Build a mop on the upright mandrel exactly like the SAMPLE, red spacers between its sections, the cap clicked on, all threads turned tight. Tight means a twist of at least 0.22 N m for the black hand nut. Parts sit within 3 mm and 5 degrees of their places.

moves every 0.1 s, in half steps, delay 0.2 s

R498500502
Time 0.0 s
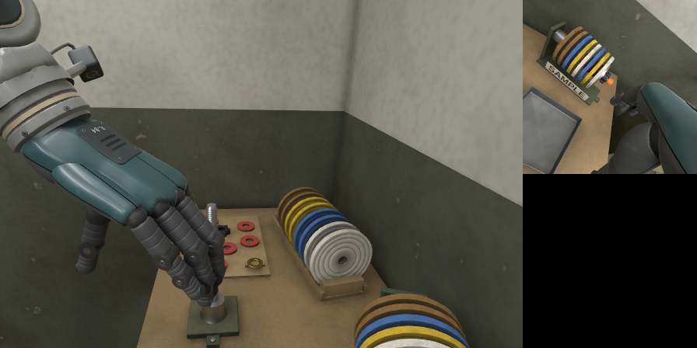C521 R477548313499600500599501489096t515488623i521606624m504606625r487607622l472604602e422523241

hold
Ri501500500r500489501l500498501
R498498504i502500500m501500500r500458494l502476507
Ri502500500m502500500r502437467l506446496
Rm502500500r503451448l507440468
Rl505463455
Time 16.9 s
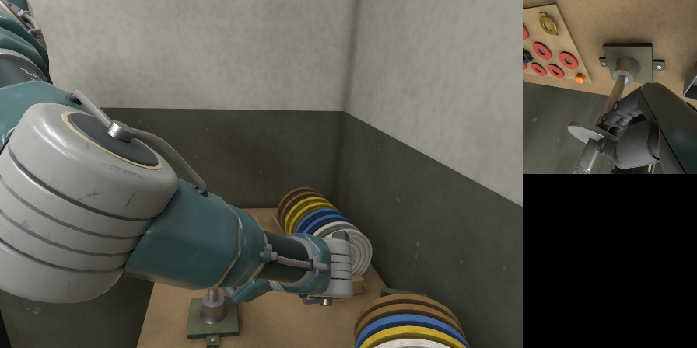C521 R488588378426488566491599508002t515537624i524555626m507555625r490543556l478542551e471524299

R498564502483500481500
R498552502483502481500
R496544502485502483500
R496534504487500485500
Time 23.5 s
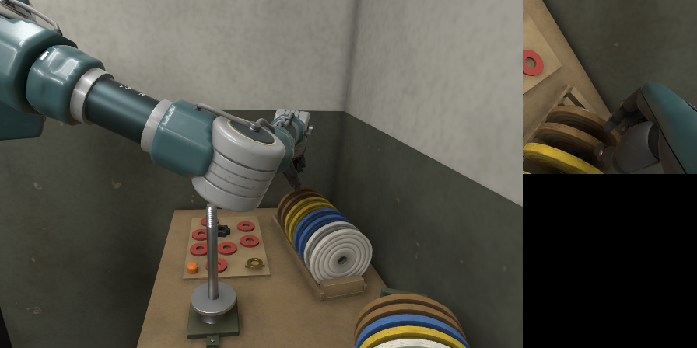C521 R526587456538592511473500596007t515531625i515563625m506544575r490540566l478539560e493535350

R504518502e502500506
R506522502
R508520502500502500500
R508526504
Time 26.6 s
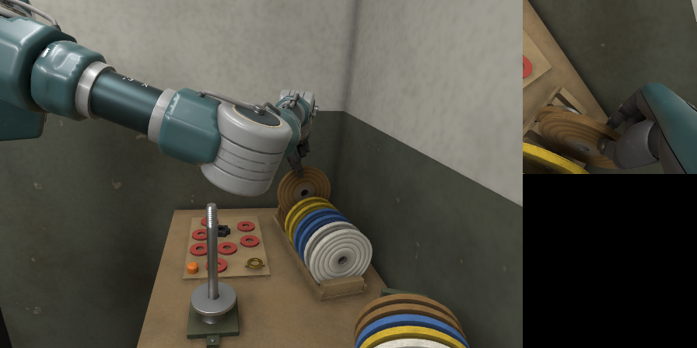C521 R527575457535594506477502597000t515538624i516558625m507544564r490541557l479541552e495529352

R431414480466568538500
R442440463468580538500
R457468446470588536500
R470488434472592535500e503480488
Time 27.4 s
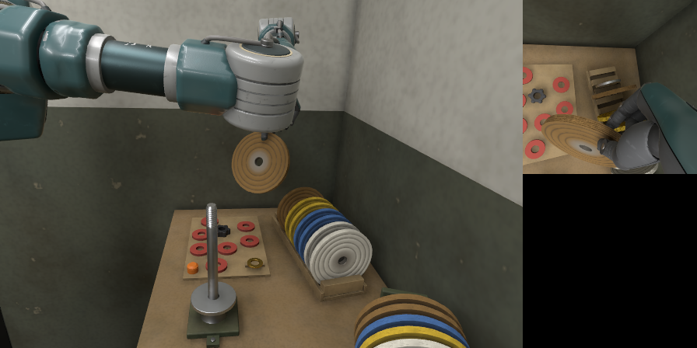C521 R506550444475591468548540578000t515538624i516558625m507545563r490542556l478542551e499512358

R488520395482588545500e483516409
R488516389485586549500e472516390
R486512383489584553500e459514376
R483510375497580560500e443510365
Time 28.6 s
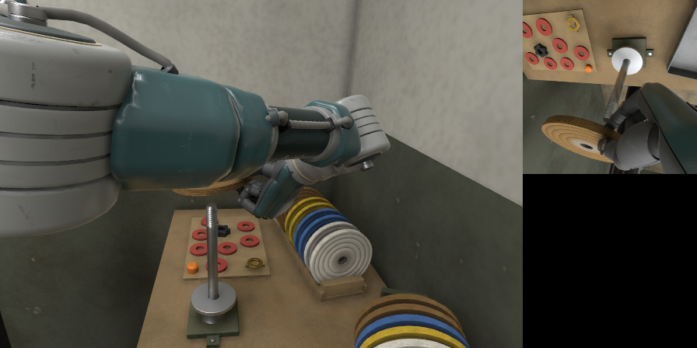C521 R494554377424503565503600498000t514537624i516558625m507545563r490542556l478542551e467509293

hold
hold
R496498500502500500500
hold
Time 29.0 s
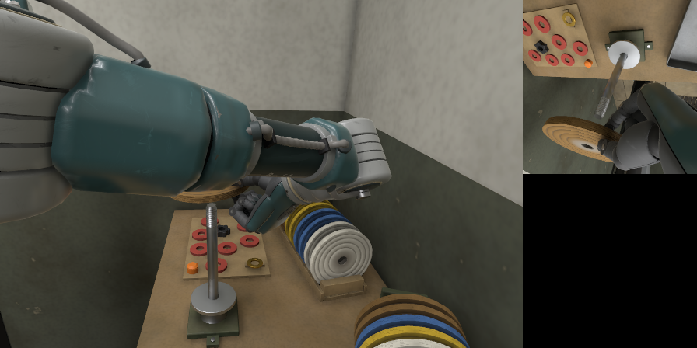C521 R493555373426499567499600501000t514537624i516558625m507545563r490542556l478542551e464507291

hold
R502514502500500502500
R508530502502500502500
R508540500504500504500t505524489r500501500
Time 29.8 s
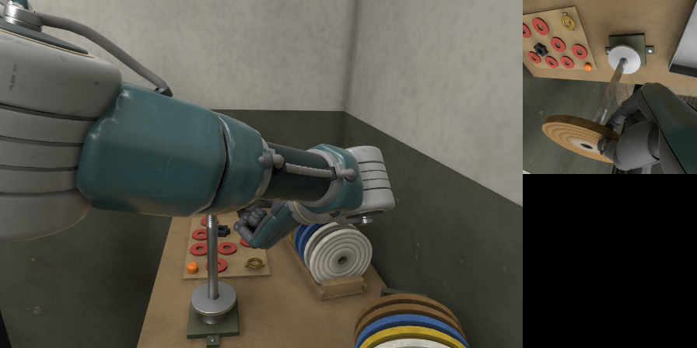C521 R495562373426495567497600503000t515537624i516558625m507545563r490543556l478542551e467510293

R498516502
R494510502
R490506503
R488504505
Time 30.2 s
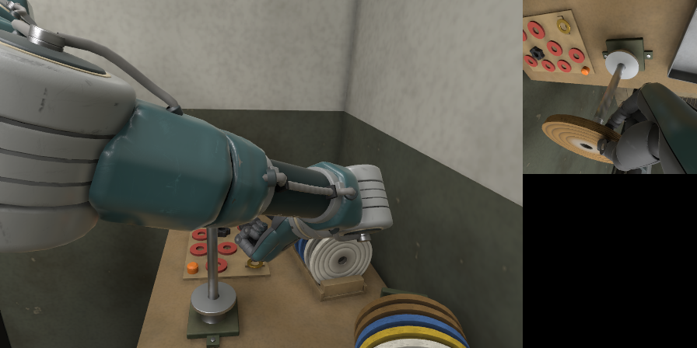C521 R495566373426496567497600503000t515537624i516558625m507545563r490543556l478542551e468512294

R490504505
R494506502
R498508500
R500510500t503524490
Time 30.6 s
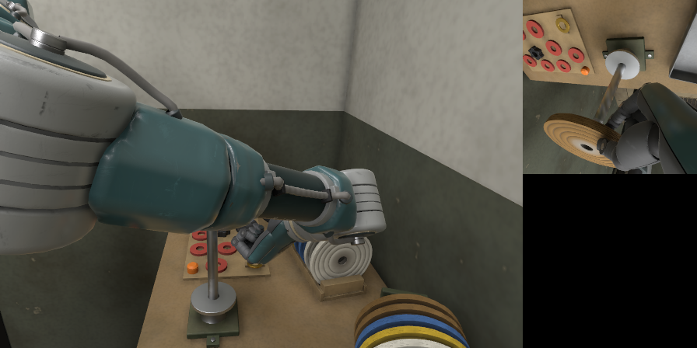C521 R494567374426496567497600503000t516537624i516558625m507545563r490543556l478542551e467512294

R502512500
R500508500
R498504500
hold
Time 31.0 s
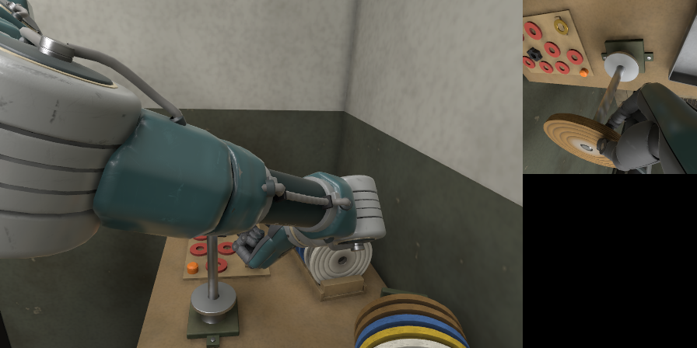C521 R494570374426496567497600503000t516537624i516558625m507545563r490543556l478542551e468513294

hold
hold
R498514502
R498532502
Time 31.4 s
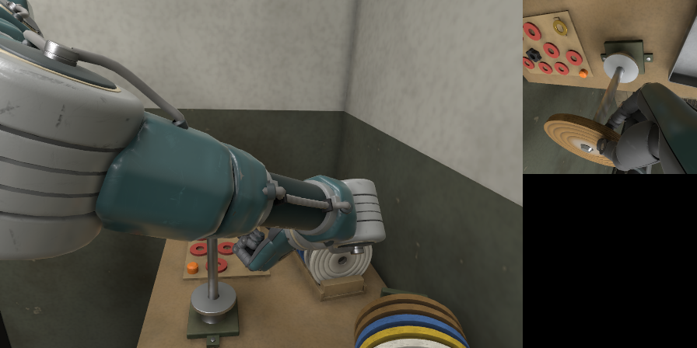C521 R494571374426496567497600503000t515537624i516558625m507545563r490543556l478542551e468513295

R498558500
R498574500
R498590500
R500596502498502498500
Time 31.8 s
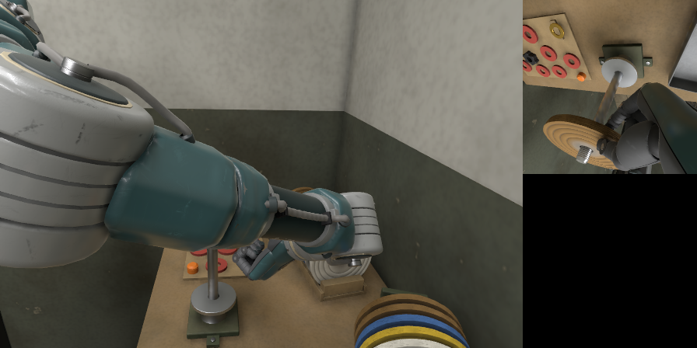C521 R494577374426496567497600503000t515537624i516558625m507545563r490543556l478542551e469516296

R498590502492500492500e513530523
R498576500487500483500
R498558502485500481500
R496550502485502483500
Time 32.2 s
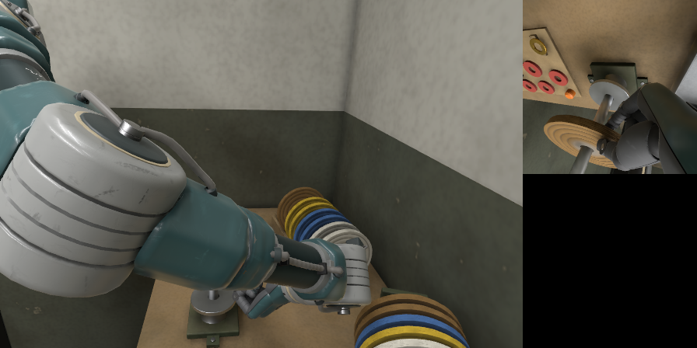C521 R494596374426498567498600501000t515537624i516558625m507545563r490543556l478542551e472524301

R496540502489502487500
R496532502491500489500
R498522502494500494500
R498514502
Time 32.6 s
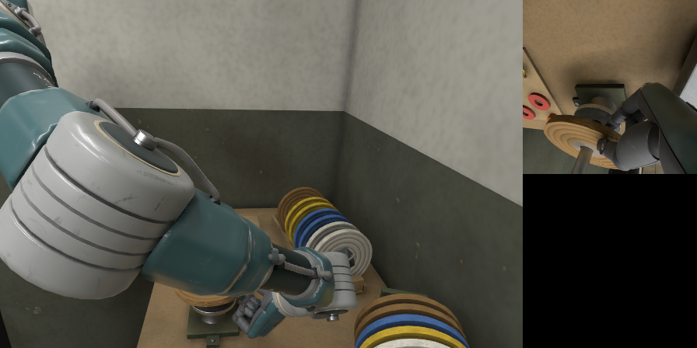C521 R494606374426511566509599493000t515537624i516558625m507545563r490543556l478542551e473526302

R498508500
R498502500498500498500
hold
Rt502524490i505476489
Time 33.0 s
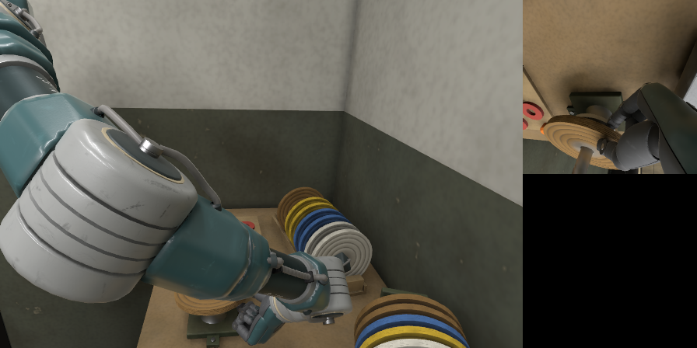C521 R494611374427516566512599489000t515537624i516558625m507545563r490543556l478542551e473527303

hold
hold
Rt502518493i504481492
R498496500t501506498i501493498
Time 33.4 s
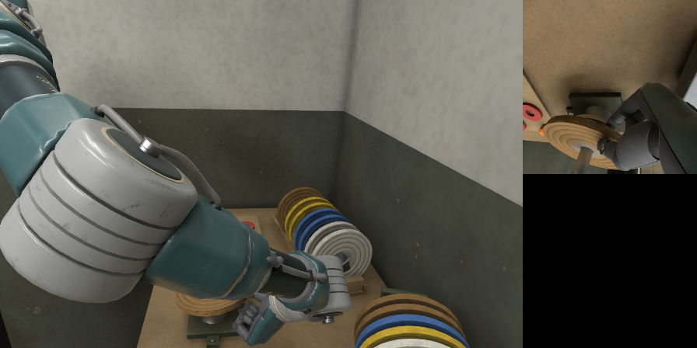C521 R494611374427517566513599489000t515537624i516558625m507545563r490543556l478542551e473527303

R500494500496500496500t500499500i499500500
R502490498492500492500i498501500
R506490492487500485500t500498500i499501500
R511488487485500481500t500498500i500501499
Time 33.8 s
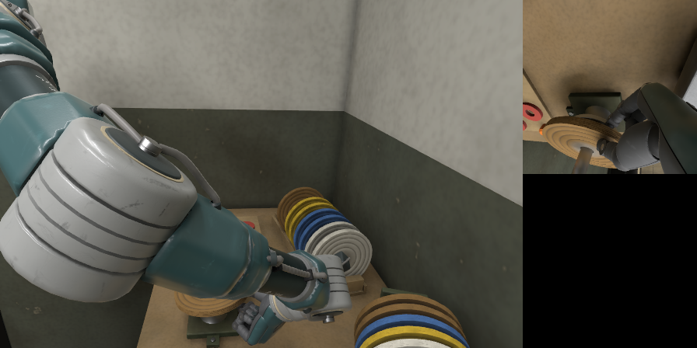C521 R494611374427518566513598488001t515536624i516560626m507545563r490543556l478542551e473527303

R521484479481500479500t500493500i500504499m500500502r500499501l500499501
R529478476479498477500t500488500i500511499m500501504r500498504
R538472496483482475500t500484500i500517499m500500505r500499503l500499504
R540468530490462471500t500482500i499518500m500498507r500499507
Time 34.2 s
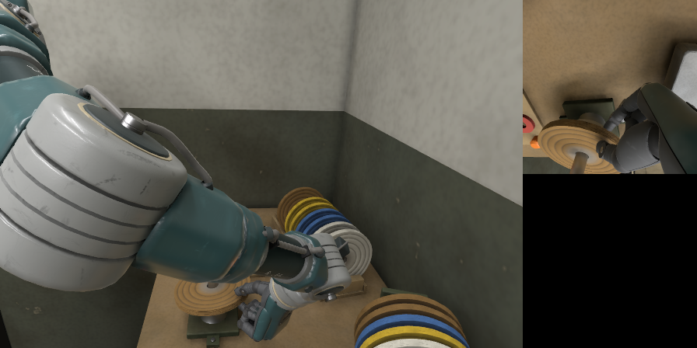C521 R497609371430533563525594478006t515533624i515564625m507545563r490543556l478541551e472522300

R534474576494438466500t500486500m500498507r500499505l501499506
R522486609496422458500i500505501r500499505e554524571
R509498629502412454500l501499504
R501508630507412452500m500500501
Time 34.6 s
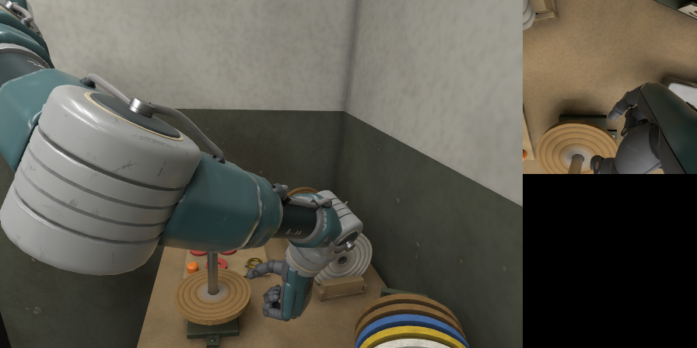C521 R504605373427549548544587477032t515515624i515582625m507544570r490541562l478540555e476522304

R491518626511412453500l500500501
R483526623515412453500
R477528623516412455500
R471524623518412455500e520526575
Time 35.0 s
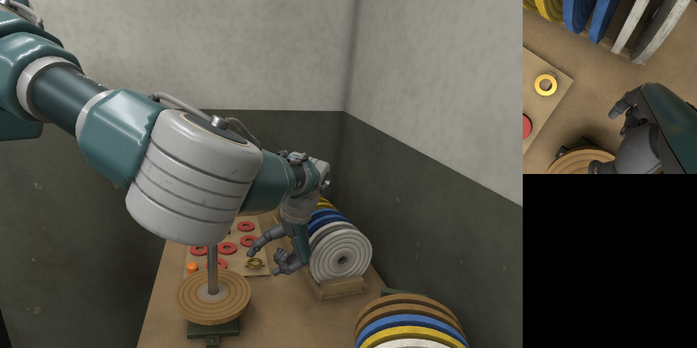C521 R506606399434575500573565520039t515510624i515584626m507543574r490540566l479539559e486528321

R469516621524412459500
R468508618530412464500
R468504616536412472500
R470504613537412478500
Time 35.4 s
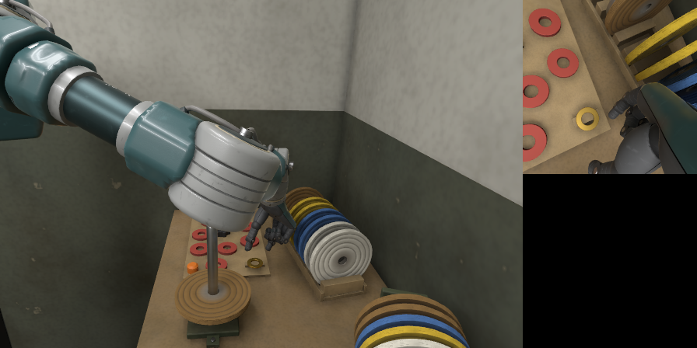C521 R504611420463591480564541565039t515510624i515584626m507543574r490540566l479539559e490534337

R475514601537420488500
R479526583532434494500
R487534553522458497500e494522542
R493532526510480499500
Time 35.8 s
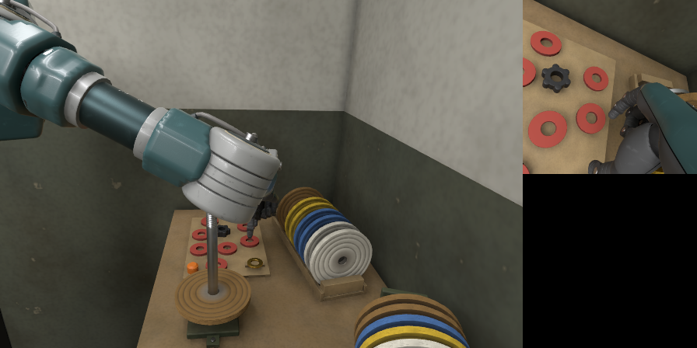C521 R499613446493599491511510599039t515510624i515584626m507543574r490540566l479539559e491538348

R498520506504494500500
hold
hold
hold
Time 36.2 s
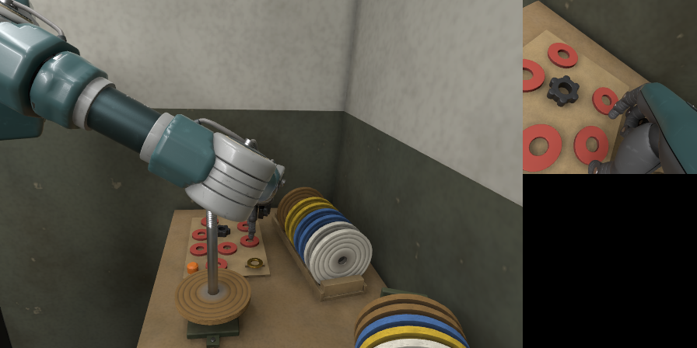C521 R497619454495600499491500600039t515510624i515584626m507543574r490540566l479539559e490542355

hold
R496512500
R494524498
R494530498
R496524498
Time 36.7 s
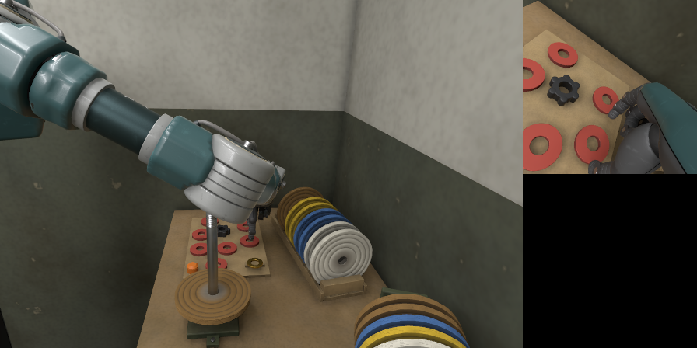C521 R498620454495600500491500600039t515510624i515584626m507543574r490540566l479539559e490542354

R496520500
R496516500
R498512502
hold
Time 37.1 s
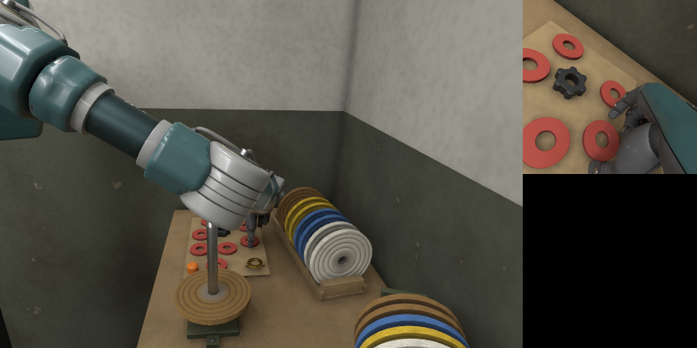C521 R497625453495600500491500600039t515510624i515584626m507543574r490540566l479539559e488545355

R498502502
R498502500
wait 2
Rt500505500i500496500
hold
Ri500495500
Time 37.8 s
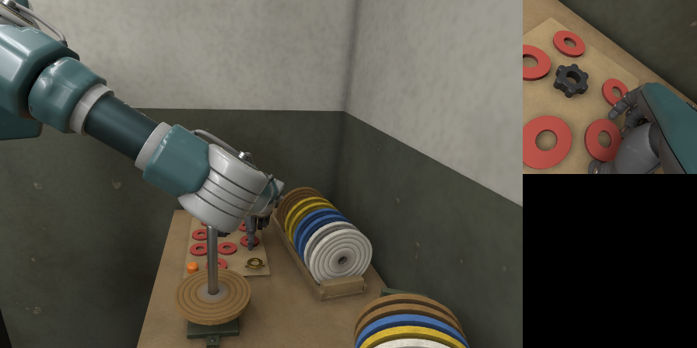C521 R497627453495600500491500600039t515510624i515584626m507543574r490540566l479539559e488546356

Rt500504500
Rt500504500i500496500
Rt500504500i500495500
Rt500504500
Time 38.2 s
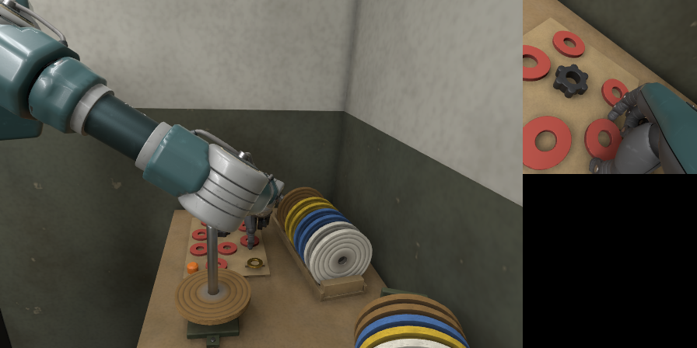C521 R497627453495600500491499600034t515513624i515582626m507543574r490540566l479539559e488546356

Rt500504500i500495500
R498502498t500499500
Rt500503500
Rt501507499i501493499m500500497r500500497l500500498
Rl501500497
Rt501508499i501492499m500500497r500500497
Rt500508499m500500497r500500497l501501497
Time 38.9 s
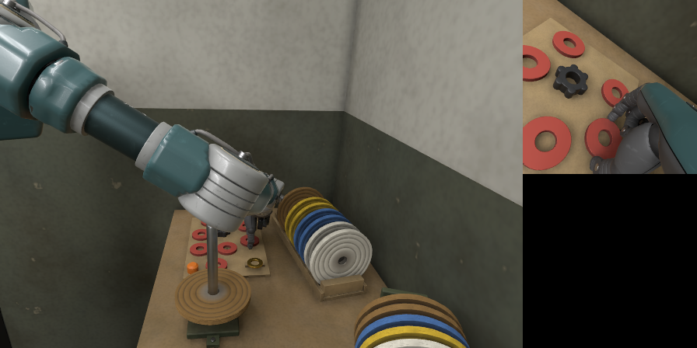C521 R497627453495600500491499600031t515515624i515579626m507543573r490540565l479539559e488546356

Rm500500497r500500497
Rm500500497r500500497l500500498
Rm500500497r500501498l500500498
hold
